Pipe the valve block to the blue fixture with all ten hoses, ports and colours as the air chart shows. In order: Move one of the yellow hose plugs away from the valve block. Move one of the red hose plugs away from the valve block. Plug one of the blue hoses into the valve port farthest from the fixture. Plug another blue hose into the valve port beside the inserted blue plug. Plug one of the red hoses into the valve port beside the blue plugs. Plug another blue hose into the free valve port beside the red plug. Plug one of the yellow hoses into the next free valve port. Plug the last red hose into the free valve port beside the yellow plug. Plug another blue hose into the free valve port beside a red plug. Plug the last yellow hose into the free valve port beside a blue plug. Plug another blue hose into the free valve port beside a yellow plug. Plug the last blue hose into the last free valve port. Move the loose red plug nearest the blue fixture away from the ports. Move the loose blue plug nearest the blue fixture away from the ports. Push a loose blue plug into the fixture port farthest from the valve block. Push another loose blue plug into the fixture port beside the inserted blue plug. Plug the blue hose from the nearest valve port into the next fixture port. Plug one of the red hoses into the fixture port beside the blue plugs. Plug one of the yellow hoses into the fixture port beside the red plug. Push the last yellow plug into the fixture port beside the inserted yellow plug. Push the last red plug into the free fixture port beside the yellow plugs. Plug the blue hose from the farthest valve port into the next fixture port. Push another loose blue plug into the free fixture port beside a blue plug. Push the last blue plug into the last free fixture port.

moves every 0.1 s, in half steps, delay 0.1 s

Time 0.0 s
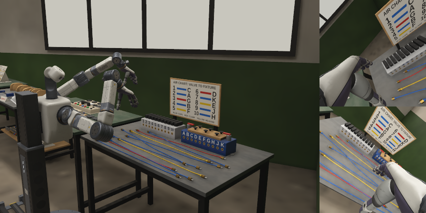C513 R448603683500600500572500570096t515488623i521606624m504606625r487607622l472604602e422624623 L442587806500600500428500430096t515512623i521394624m504394625r487393622l472396602e352577800

hold
Lm500502500
Li498500500m500519499r500511501l500502501
Li496500500m500544485r500542494l502524507
Li495500500m501556462r502564467l506554496
Lm502543456r503553448l507562468
Li498500500m502519467r502525453l504539454
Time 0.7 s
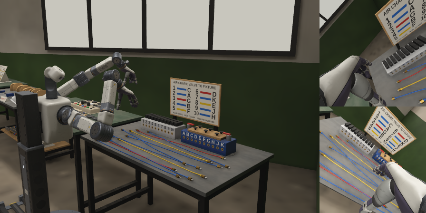C513 R448603683500600500572500570096t515488623i521606624m504606625r487607622l472604602e422624623 L442587806500600500428500430077t515512623i517395624m505446601r488448604l476435606e352577800

Lm501504486r501504475l502513464
Lm501501494
Lm500500496r500500497
Rm500498500 Ll501500498
Ri498500500m500481499r500489501l500498501 Lm500500498
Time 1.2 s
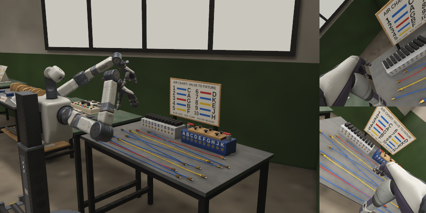C513 R448603683500600500572500570096t515488623i521606624m504606625r487607622l472604602e422624623 L442587806500600500428500430072t515512623i516395624m506456576r490460567l479461563e352577800

Ri496500500m500456485r500458494l502476507 Ll500500498
Ri495500500m502444462r502436467l506446496 Ll500500498
Rm502457456r503447447l507438468
Ri498500500m502481467r502475453l504461454
Rl501488464 Ll500500499
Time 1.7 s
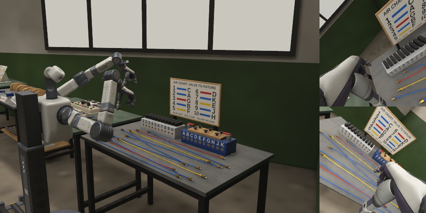C513 R448603683500600500572500570072t515488623i516604624m506545586r490540582l478542588e422624623 L442587806500600500428500430072t515512623i516395624m506456574r490460566l479461560e352577800

Rm500499493r500501493l500500483
Rt500501500i499499500m500500496r500501497l501500495 Lt500499500i500501500
R500498500t500511501i499489501l501500496 L500498500t500488501i500511501
R500494500t500512501r500500499l501500498 L500494500
R500494500t500514499i500485496 L500494500t500487500i499515496
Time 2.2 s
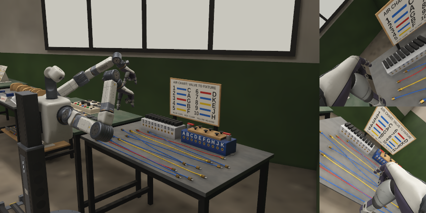C513 R448603683500600500572500570062t515494624i515598625m506544575r490541566l479539560e422624623 L442586806500600500428500430062t515506624i516401625m506456574r490460566l478461560e352577800

R500496500t500512494i500487489 L500496500t500489494i499514488
Rt500513486i501486483 Lt500487487i500515483
Rt500511484i501489486 Lt500488484i501511487
Rt501510488i502490493 Lt501490487i502510493
Rt501512494i501490498 Lt501488493i501509498
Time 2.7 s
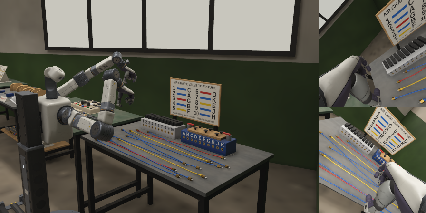C513 R448602683500600500572500570031t516514610i516577608m506544575r490540566l479539560e423623623 L442586806500600500428500430031t516486611i516423608m506456574r490460566l478461560e352576799

R500498500t500506498i500496499m500500499r500500499l500500499 L500496500t500494497i500504498m500500499r500499499e496492499
R500490500t500502499i500498500r500500499l500501500e497488497 L500490500t500498499i500502500m499500500r500499500e496484499
R500480500t500501500i500498501r501500500l500500501e497480497 L500480500t500499500i500502501m499500500e498478501
R500472500t501501500i500498501r500500501l500500501e500472500 L500472500m500500501e499472502
R500464500t501503500e500464500 L500464500t501498500m501500500e499464502
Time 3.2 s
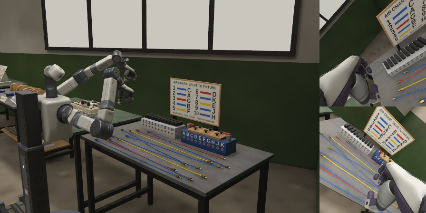C513 R448599683500600500572500570020t516522607i517570608m506544574r490540566l479539560e423620623 L442582806500600500428500430020t516478606i517430608m506456574r490459566l478461560e351573799

R500458500t501508498i502492497m500500499r500500499l500500499e500458500 L500458500t501493498i501507497m501500499r500500499l501500499e500458500
R500450500t500502500i500499500m500500501r500500499e501450502 L500450500t500498500i500500499m500500499r500501500l501500500e502454494
R500446500i500501500e503448503 L500446500t500499500i500499500m499500500e503452488
R500448500t500498501m500500501r500500501e503450503 L500448500t500501501m500500501e503452490
R498456499e502456501 L500456500e501458498
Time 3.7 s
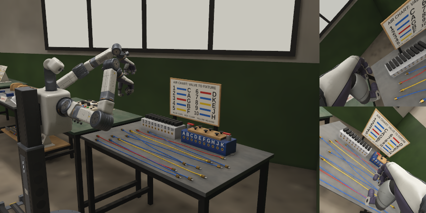C513 R448586683500600500572500570015t517526606i517568608m506544574r490540565l478539559e423608623 L442570806500600500428500430015t517475606i517432607m506457574r490460566l479461559e352562798

R500458500e500458500 L500458500e500458500
R500460500e498460499 L500460500e499458502
R500460500e500460500 L500460500e499458502
R500456500e500456500 L500456500e500458500
R500458500e500456500 L500458500e500458500
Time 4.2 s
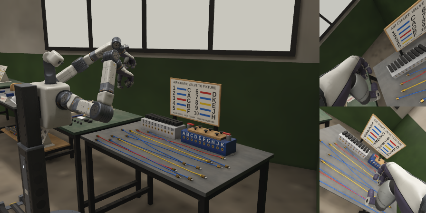C513 R448575683500600500572500570016t517525607i517569608m506544574r490540566l478539559e423597624 L442558806500600500428500430016t517475606i517432607m506457574r490460566l479461560e352551798

R500462500e500462500 L500462500e499460502
R500460500e500460500 L500458500e500458500
R500458500e500458500 L500458500e500458500
R500460500e500458500 L500460500e499460502
R500458500e500458500 L500460500e500460500
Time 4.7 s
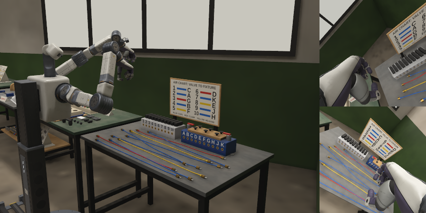C513 R448564683500600500572500570016t517525607i517569608m506544574r490540566l478539559e423586624 L442547806500600500428500430016t517475606i517432607m506457574r490460566l479461560e352539798

R500458500e500458500 L500460500e500458500
R499458502e500458500 L500458500e501458498
R500462500e500462500 L500460500e500460500
R500460500e500460500 L501460498e500460500
R500460500e500460500 L500460500e500460500
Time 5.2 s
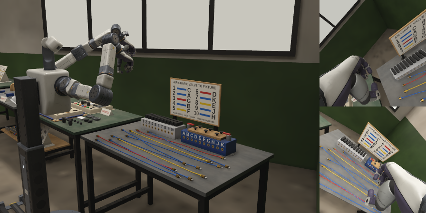C513 R448553683500600500572500570016t517525607i517569608m506544574r490540566l478539559e423575624 L442536806500600500428500430016t517475606i517432607m506457574r490460566l479461560e352528797

R500460500e500460500 L500458500e500460500
R500462500e498462499 L500460500e499460502
R500460500e498460499 L500462500e499460502
R500460500e500460500 L500460500e500460500
R500460500e500460500 L500460500e500460500
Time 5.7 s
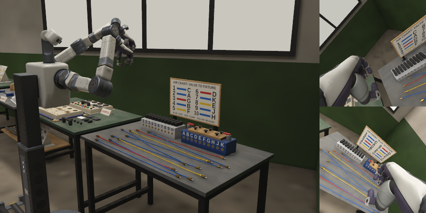C513 R448542683500600500572500570016t517525607i517569608m506544574r490540566l478539559e423564623 L442525806500600500428500430016t517475606i517432607m506456574r490460566l479461560e352518798

R500460500e500460500 L500462500e499460502
R500464500e498462499 L500464500e499462504
R500470500e495468496 L500470500e499464510
R500480500e495476496 L500480500e499472512
R500490500 L499488502e498486506
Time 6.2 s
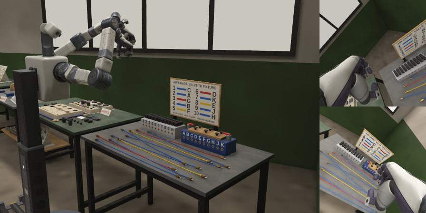C513 R448533683500600500572500570016t517525607i517569608m506544574r490540566l478539559e423554623 L442516806500600500428500430016t517475606i517432607m506457574r490460566l479461560e352507799

R500496500 Le500496500
L502498501
hold
hold
hold
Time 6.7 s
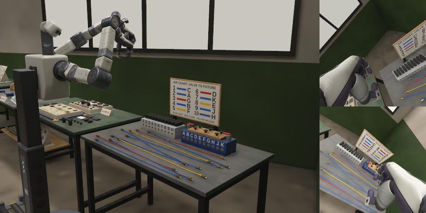C513 R448532683500600500572500570016t517525607i517569608m506544574r490540566l478539559e422553623 L443515806500600500428500430016t517475606i517432607m506457574r490460566l479461560e352506799

B500499502
B500497508
L500500500 B500494518
B500490528
B500486538
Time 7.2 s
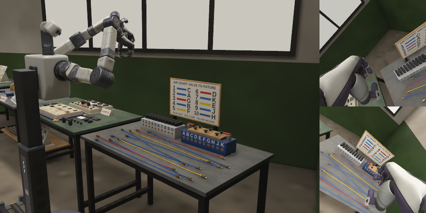C513 R450532687500600500569500572016t517525607i517569608m506544574r490540566l478539559e426552625 L440515810500600500431500428016t517475606i517432607m506457574r490460566l479461560e350506799

B499483547
B498480555
B497477563
B496474568
B494472573
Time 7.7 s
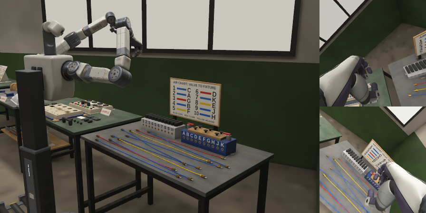C513 R460532706500600500554500584016t517525607i517569608m506544574r490540566l478539559e447552640 L426515825500600500446500416016t517475606i517432607m506456574r490460566l479461560e340506798

B492471578
B490470580
B488470581
B487471583
B486473579
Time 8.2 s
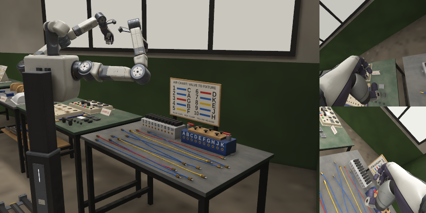C513 R465532734500600500527500596016t517525607i517569608m506544574r490540566l478539559e472552667 L398515838500600500473500404016t517475606i517432607m506456574r490460566l479461560e325506787

B484475578
B483477574
B484480568
B484482562
B486486554
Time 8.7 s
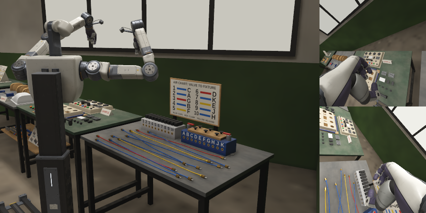C513 R460532758500600500499500600016t517525607i517569608m506544574r490540566l478539559e485552696 L367515839500600500501500400016t517475606i517432607m506456574r490460566l479461560e310506771

B488489546
B490491538
B492494528
B495497518
B498498507
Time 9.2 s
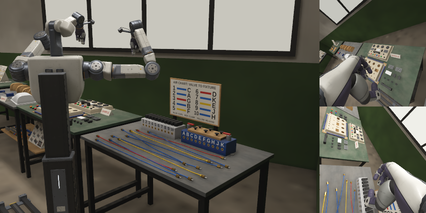C513 R453532768500600500485500599016t517525607i517569608m506544574r490540566l478539559e487552712 L349515835500600500515500401016t517475606i517432607m506456574r490460566l479461560e302506758

hold
hold
hold
hold
hold
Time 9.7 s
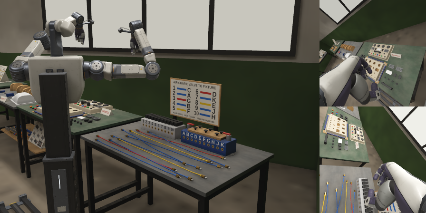C513 R453532769500600500484500599016t517525607i517569608m506544574r490540566l478539559e487552713 L349515835500600500516500401016t517475606i517432607m506456574r490460566l479461560e302506757

hold
hold
hold
hold
hold
hold
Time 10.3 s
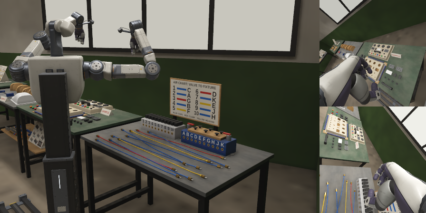C513 R453532769500600500484500599016t517525607i517569608m506544574r490540566l478539559e487552713 L349515835500600500516500401016t517475606i517432607m506456574r490460566l479461560e302506757

R498530508500506500500 L484518491
R498564516499512502500 L466538482e414510511
R495590526501518502500 L446558472e387518511
R495600532501522502500 L435568467e382528506
R500608537501524502500 L426578460e379538501
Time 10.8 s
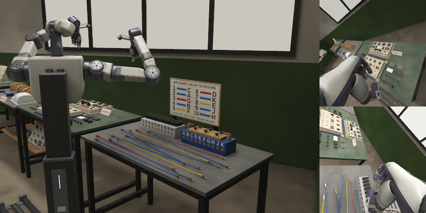C513 R452546773499600500494499600016t517525607i517569608m506544574r490540566l478539559e487559708 L341524831500600501516501401016t517475606i517432607m506456574r490460566l479461560e287508759

R507614541501524502500 L423586457e379544493
R512612545502524501500 L423588455
R515614550502524501500e494530471 L419590454
R509614548501524502500e493528481 L419590456
R504614543501524502500e490534491 L419588456
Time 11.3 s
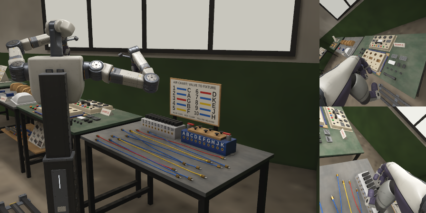C513 R454577785497600501516500599016t517525607i517569608m506544574r490540566l478539559e486569697 L319547819500600501516501401016t517475606i517432607m506456574r490460566l479461560e255520756

R500614537504524501500e493524490 L421586457
R495618532504524501500 L421590457
R488620521502524501500 L421588457
R482620513501524502500e496516507 L421588455
R478618510501524502500 L421588457
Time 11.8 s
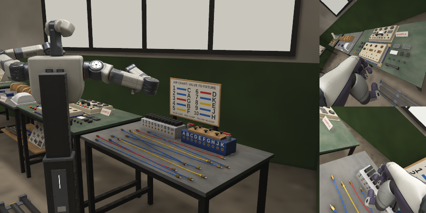C513 R453608793495600503537499593016t517525607i517569608m506544574r490540566l478539559e484573695 L298571807500600501516500401016t517475606i517432607m506456574r490460566l479461560e231534744

R480618513502524501500 L421586457e436544424
R485608515502522501500 L428578461e445538424
R489594516501520502500e504488551 L439568466e456530434
R493590519501520502500e499502554 L444564470
R498588520501520502500e487538540 L451554474
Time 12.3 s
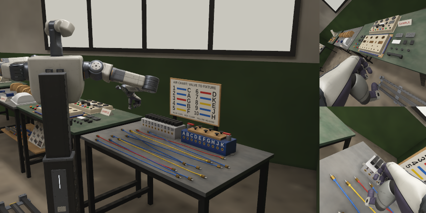C513 R448636797494600505555499583016t517525607i517569608m506544574r490540566l478539559e485572705 L279592797500600500516500401016t517475606i517432607m506456574r490460566l479461560e216546724

R498590520501518502500 L455550475
R495596519499518502500 L461544476
R493602523500520500500 L464538479
R493594523502520501500 L475526487
R495580519501516502500 L489514495
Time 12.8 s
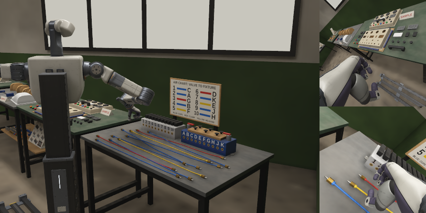C513 R447661803493600507569500572016t517525607i517569608m506544574r490540566l478539559e476593711 L268604791500600500516500401016t517475606i517432607m506456574r490460566l479461560e210551711

R497552512500510500500
R499522504
hold
hold
R500500500
